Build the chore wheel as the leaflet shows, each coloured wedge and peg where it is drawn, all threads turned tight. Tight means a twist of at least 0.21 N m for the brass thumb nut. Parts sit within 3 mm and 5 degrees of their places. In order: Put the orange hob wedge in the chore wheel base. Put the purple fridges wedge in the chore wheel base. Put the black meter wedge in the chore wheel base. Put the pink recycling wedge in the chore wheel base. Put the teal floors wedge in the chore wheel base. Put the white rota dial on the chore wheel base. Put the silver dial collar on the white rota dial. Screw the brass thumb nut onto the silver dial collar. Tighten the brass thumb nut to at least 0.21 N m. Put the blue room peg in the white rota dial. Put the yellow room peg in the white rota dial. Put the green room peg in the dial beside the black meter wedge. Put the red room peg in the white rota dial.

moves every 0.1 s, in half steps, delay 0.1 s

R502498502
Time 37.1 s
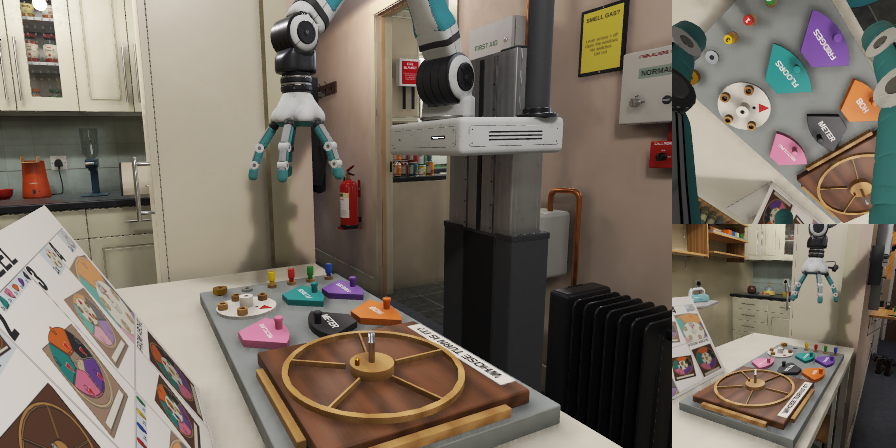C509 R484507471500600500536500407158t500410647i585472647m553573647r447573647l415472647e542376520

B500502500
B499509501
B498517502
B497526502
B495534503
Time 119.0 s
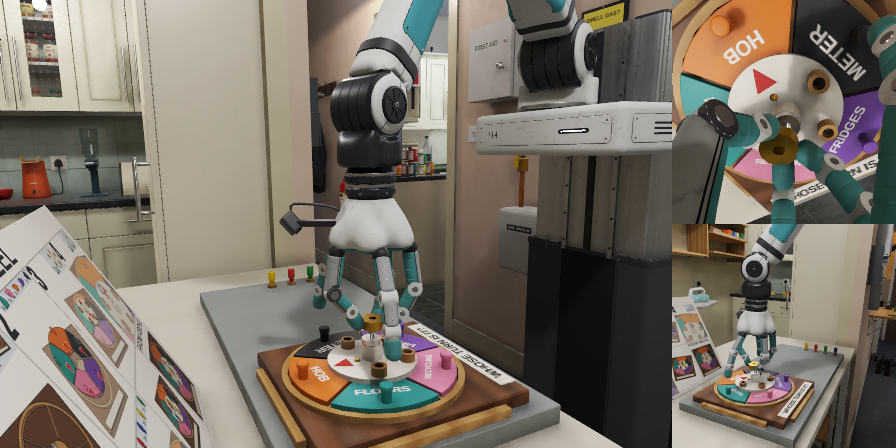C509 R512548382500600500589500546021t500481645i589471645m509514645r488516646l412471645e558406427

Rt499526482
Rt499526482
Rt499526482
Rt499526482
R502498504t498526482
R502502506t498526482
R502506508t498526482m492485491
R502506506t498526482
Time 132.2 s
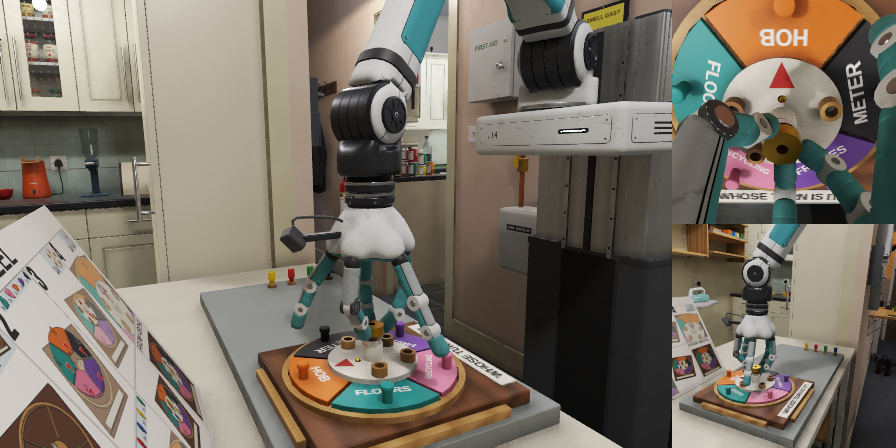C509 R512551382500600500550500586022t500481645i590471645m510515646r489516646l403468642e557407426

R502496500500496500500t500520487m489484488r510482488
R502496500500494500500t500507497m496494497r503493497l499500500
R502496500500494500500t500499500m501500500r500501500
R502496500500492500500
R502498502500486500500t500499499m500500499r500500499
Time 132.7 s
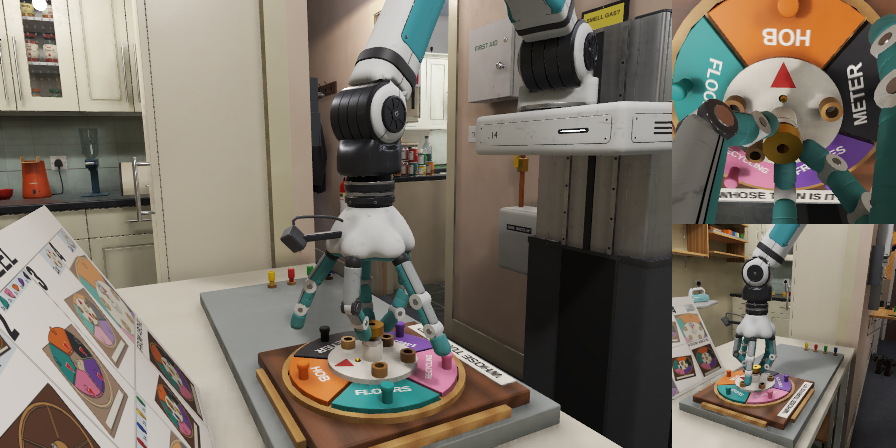C509 R512550382500600500547500588026t500479646i590471645m511517647r488518647l403468642e557407426

R502498502500478500500m500500499r500500499l501500501
R502498502500460500500t500498499i502499499m501502499r498502499l500500501
R502498502500440500500t500497500m502502499r497503500
R500498502500420500500t500497500m502502499l499500500
R500498504500406500500t500499500
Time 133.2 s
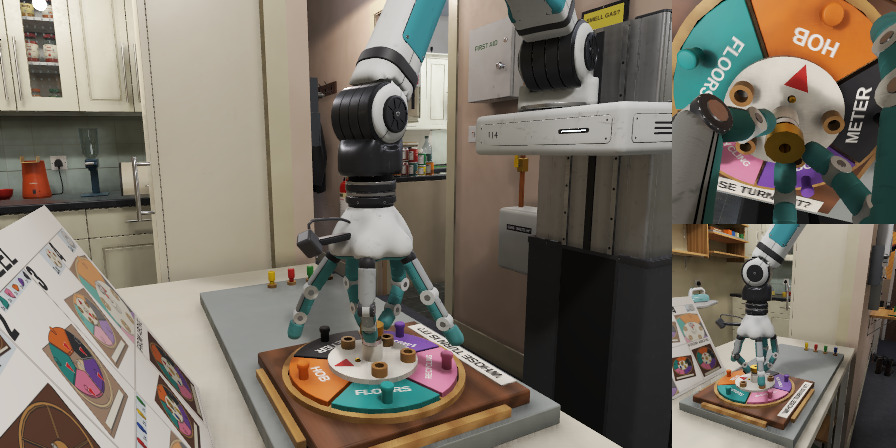C509 R512550382500600500510500599032t500476645i591471645m512519646r486520646l403469642e557407426

R500498504500400500500i504499498m502501500l496498497
R502498502498398500500t500500501i512496492m502501501l491497493
R502498502498398500500t500499501i516495490m502501501l488496491
R500498504500398500500t500498501i515495489l491497493
R500496504500398500500i511496491r499500501l492497493
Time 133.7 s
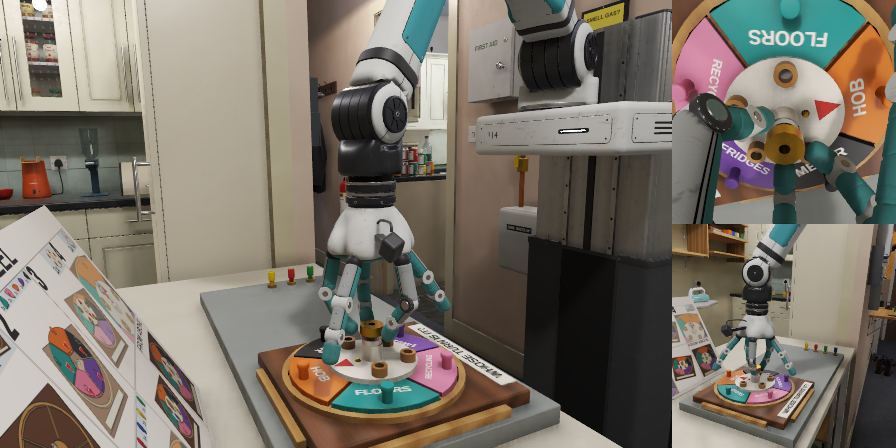C509 R512551382500600500424500565035t500475646i604466637m515521646r485521646l394465635e557407426

R502498502500398500500i504498496
R502498502500398500500l497499497
R500498502500398500500l497499497
R500498502500398500500i504499497
R502498504500398500500
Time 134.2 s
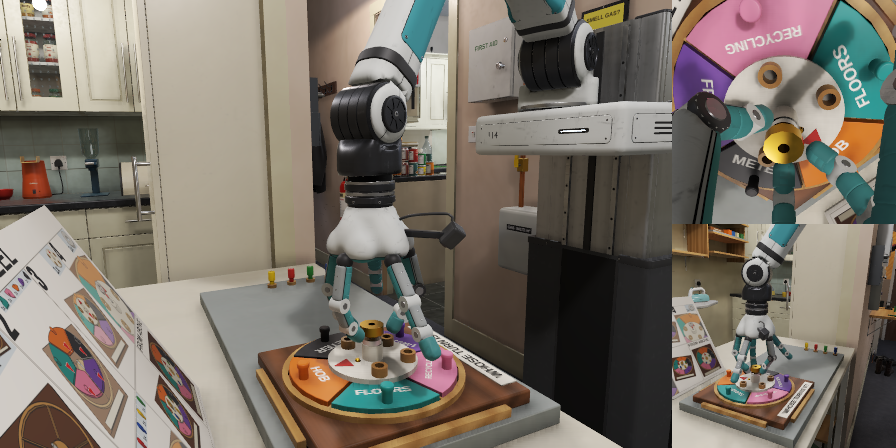C509 R512550382500600500404500473037t500474646i607465634m515521646r484521647l390464632e557407426

R502498502500398500500
R500498502500400500500i503499497
R500498502500400500500
R500498502500398500500
R502498502500398500500
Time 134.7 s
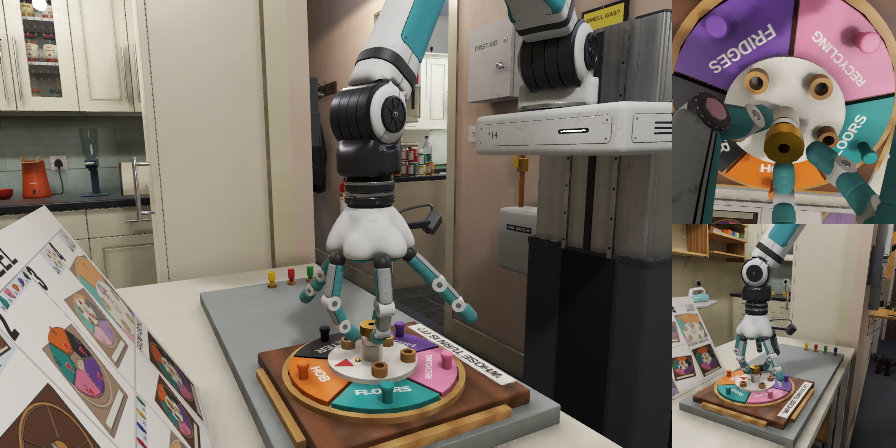C509 R512551382500600500468500405037t500474646i612463630m515521646r484521647l389464631e557407426

R502498504498398500500
R502496504498398500500
R500496502500398502500
R500498502500398502500
R502498502500398500500
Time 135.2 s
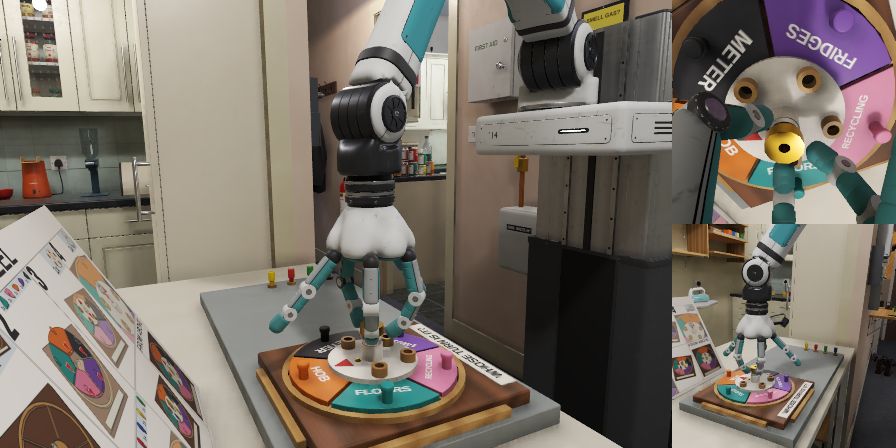C509 R512550382500600500561500421037t500474646i613463629m515521646r484521647l389464631e557407426

R502498504500398500500
R502498502500398500500
R500498502500400500500
R500498502500402500500
R502498504500412500500
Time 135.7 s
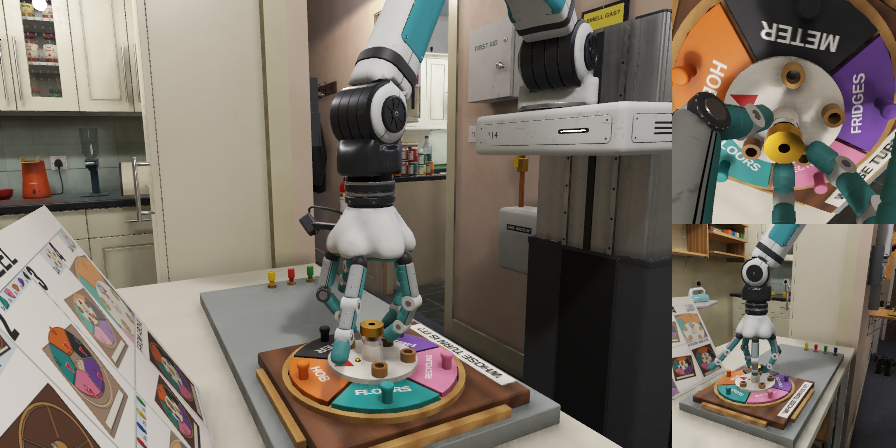C509 R512550382500600500600500505037t500474646i613463629m515521646r484521647l389464631e557407426

R502498504498428500500
R500498502498458500500
R500496502500486500500
hold
hold
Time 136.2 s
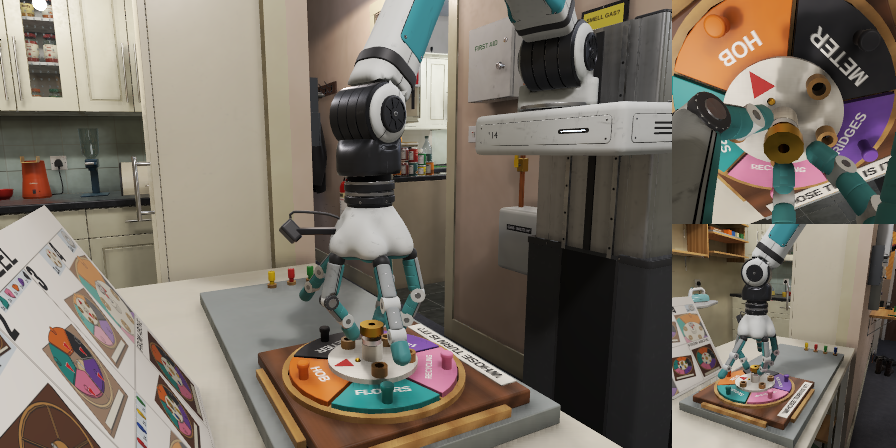C509 R512550382500600500588500548037t500474646i613463629m515521646r484521647l389464631e557407426

R502498502500504502500t500501500m500499500r502498499
R502500502500506500500t500504500m498497500r504495499
R500498502500506500500t500508501
R500498504498508500500t500504500m497497500r503496500
R502498504498512500500t500505500m497497500r502497500
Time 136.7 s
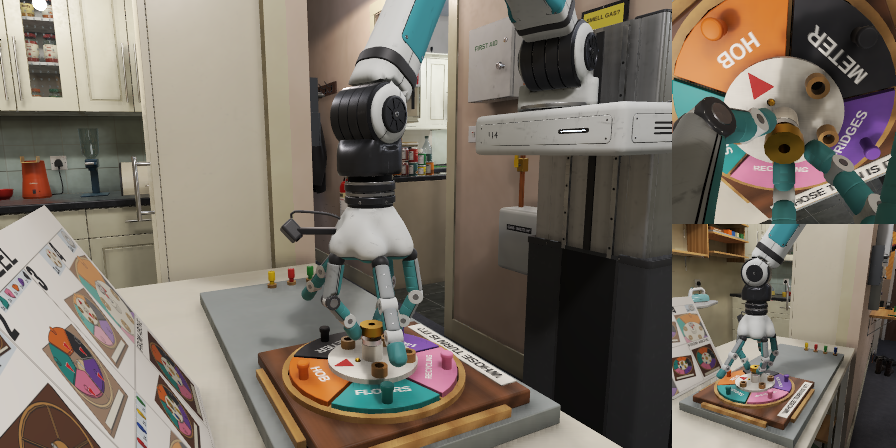C509 R512550382500600500590500544029t500478647i613463629m514519646r487518646l389464631e557407426

R502498504500520500500t500500499m497497500r499500500
R500498502500540500500m497496501r499501500
R500498502500560500500t500507496m498496498r503495497l498500498
R500498502500580500500t500519490i495502504m492489492r510485491l501501501
R502498502500594500500t500527483i494502505m486482484r515478485l504502503
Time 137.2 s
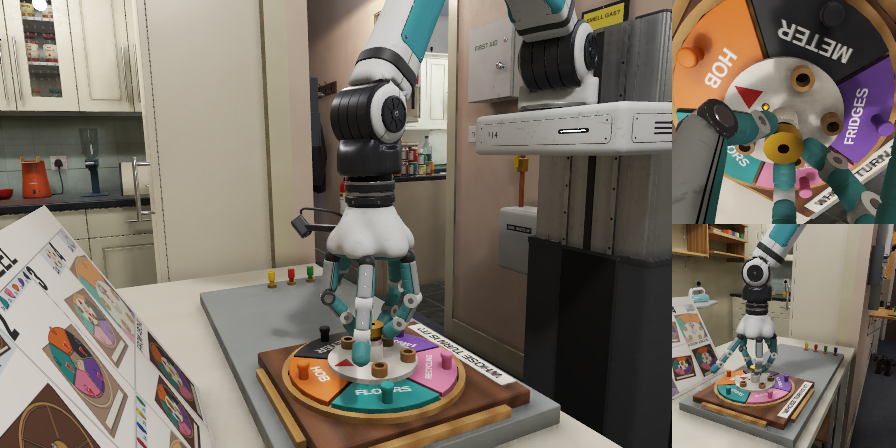C509 R512550382500600500600500507025t500480646i612463629m513516647r488517646l389464631e557407426

R502498502500600500500t500527482i494502505m484481483r516478484l506502505
R502496502500602500500i494502505m484482484l506502504
R502496502500602500500i494502505m483483485r515479485l504501503
R502496502500602500500i494502504
R502496502500602500500i494502504
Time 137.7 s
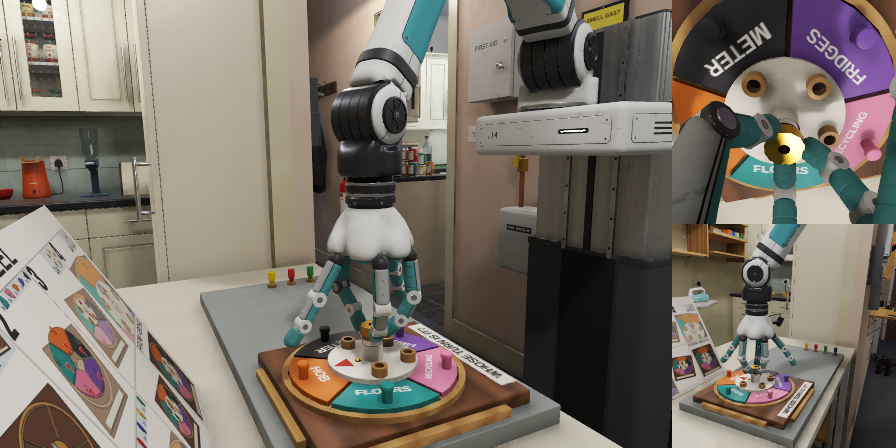C509 R512551382500600500563500422022t500482645i603466637m513514646r489516646l401468640e557407426

R502496502500602500500i494502504l499500499
R500496502498602500500t500525483i493502504
R500498502498602500500i493502504
R500496502500602498500i494502504m483484486
R500496502500602498500i494502503
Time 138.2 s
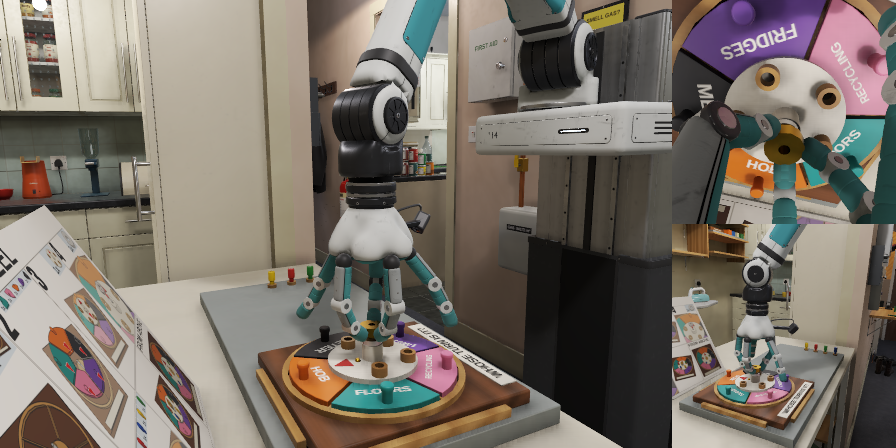C509 R512551382500600500471500404022t500482645i594469643m512515646r489516646l404469643e557407426

R500498502500604500500
R500496502500604500500i499501500r515480484
R500496502498602500500i499500500
R500498502498602500500
R500496502500602500500
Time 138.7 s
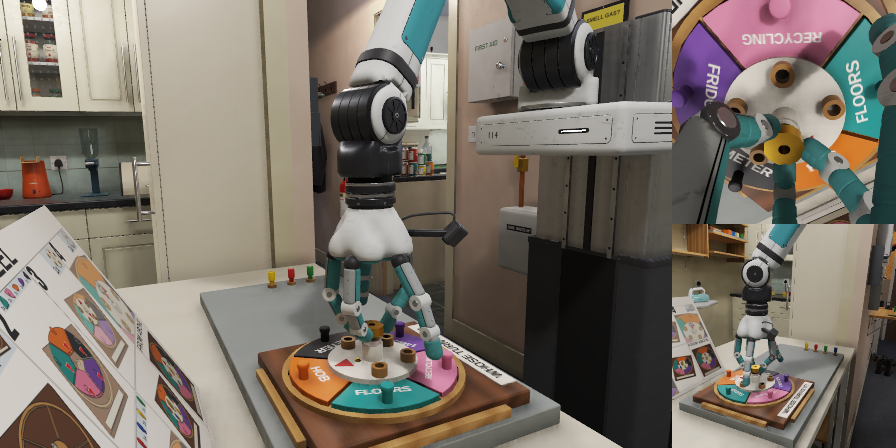C509 R512551382500600500404500471022t500482645i589471645m512515646r489516646l404469643e557407426

R500496502500602500500
R500498502500602500500
R500496504500602500500t501525483m482485486r516480484
R500496504500602500500
R500498504500602500500
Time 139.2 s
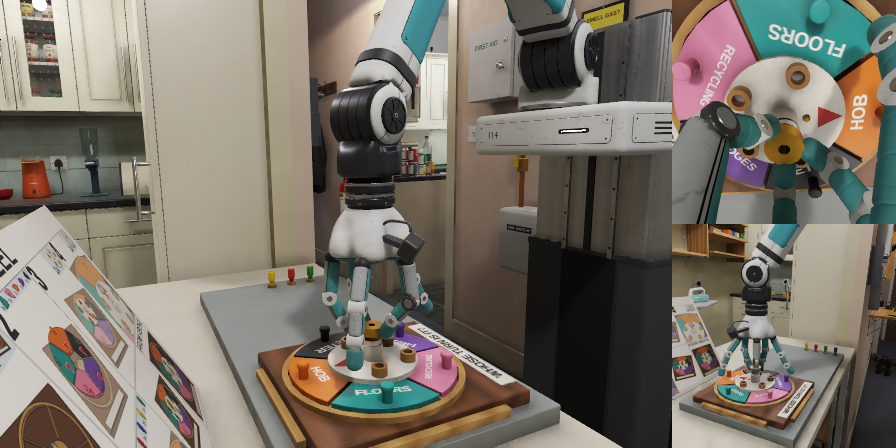C509 R512551382500600500423500564022t500482645i589471645m512515646r489516646l404469643e557408426

R500498504500602502500
R502496504500602502500
R502496504500602500500
R502498504500600500500
R502498504500590500500
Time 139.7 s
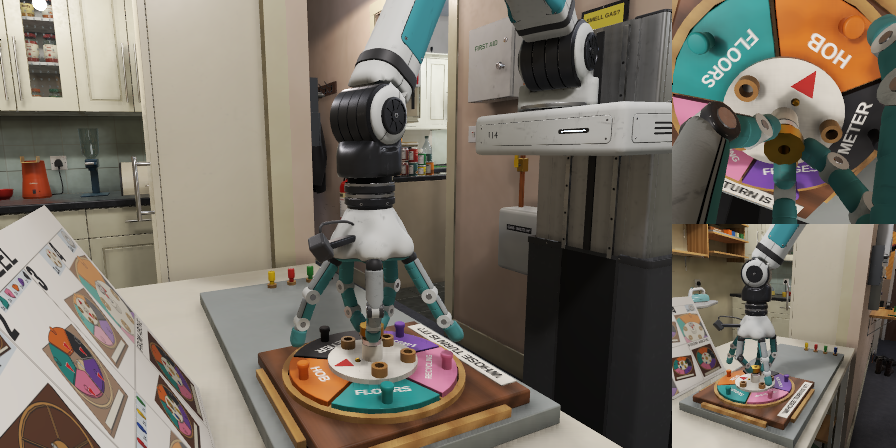C509 R512551382500600500509500600022t500482645i589471645m512515646r489516646l404469643e557408426

R502496504500572500500
R502498504500542500500
hold
Rt501525483m481486486r517480484
hold
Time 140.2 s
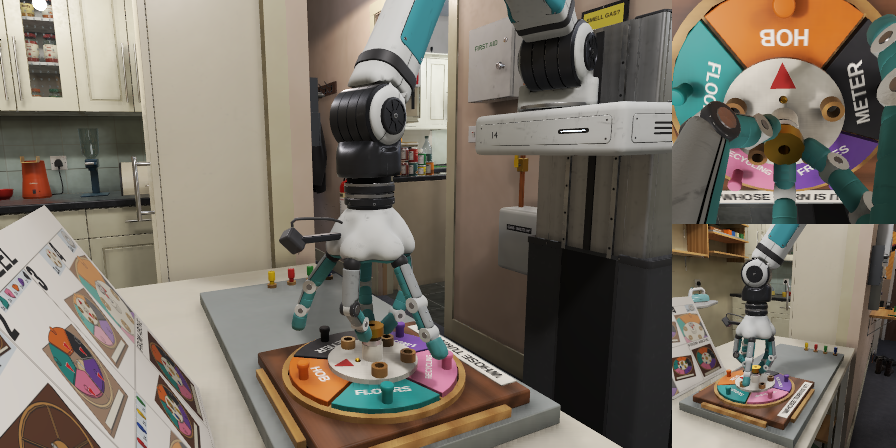C509 R512551382500600500551500586022t500482645i589471645m512515646r489516646l404469643e557408426

Rt501520488m487488490r513484488l497499498
R502496504500496500500t500507497m495496498r505494497l499500499
R502496504500494500500t500499500m501500500r500500501l499500500
R502498504500494500500r500501500
R502498502500492500500t500500499m500501499r500501499l498499499
R502498502500486500500t500500499m500501499r500501499
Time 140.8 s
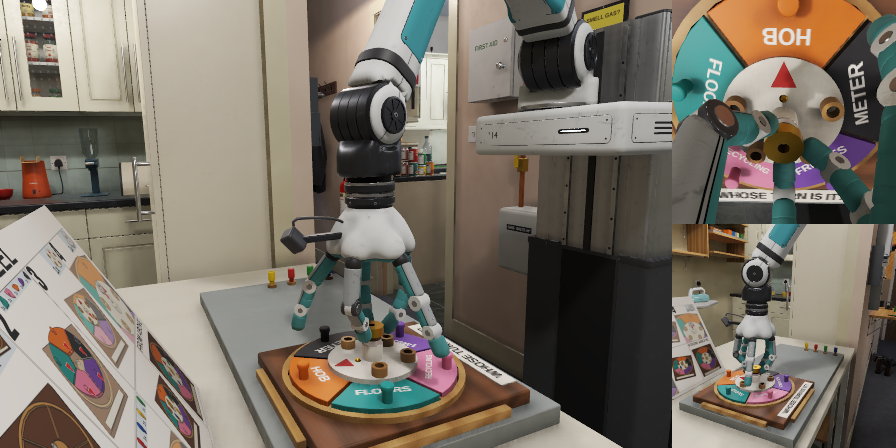C509 R512551382500600500548500588026t500479646i589471645m513516646r488517647l405470643e557407426

R500498502500478500500t500498499i504499498m501503499r498503499l497499498
R500498502500462500500t500496500m503504500r497504500
R502498502500442502500t500496500i504499498m502503501
R502498502498420502500i507498496r499502500l494498496
R500498502498404500500i513496492m500501500l491497493
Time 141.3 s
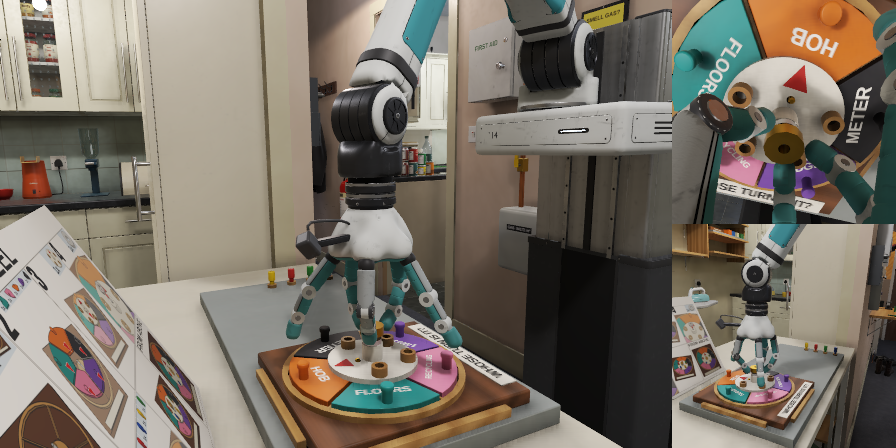C509 R512551382500600500511500599035t500475646i592470643m515520646r485521646l404469642e557408426

R500498504500400500500t500499501i515495490m500501500l493497495
R500498504500398500500i513496491r499500501l490496492
R502498502500398500500i509497493
R502498502500398500500i506498495l495498495
R502498502500398500500l496499496
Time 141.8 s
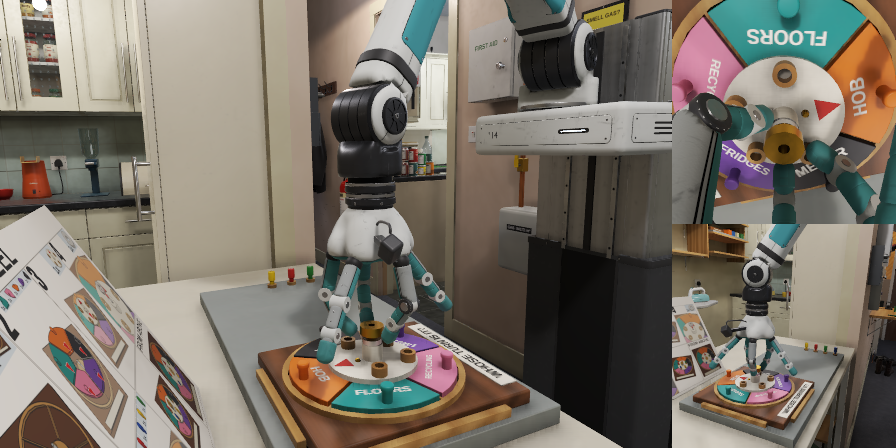C509 R512551382500600500425500566037t500474647i610464632m515521646r484522647l392465634e557407426

R500498502500398500500l495499496
R500498502500398500500i501500499
R500496504500398500500
R500496504500398500500
R502498502500398500500
